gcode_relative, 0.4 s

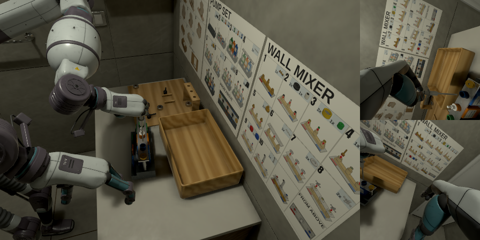R 613 -355 1210, 0 0 -100, 100 0 0, 119, tips 21 -14 152, 30 130 154, 6 130 154. L 705 -40 1187, 22 62 -75, -98 16 -15, 0, tips 21 -48 153, 24 -70 155, 9 -56 79. Camera 765 -637 1711, 10 72 -69, 99 -11 2

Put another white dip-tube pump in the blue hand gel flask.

T2 G91 G1 X-4.4 Y-12.9 Z-10.2 A2.5 B-0.3 C-0.3 S0.0
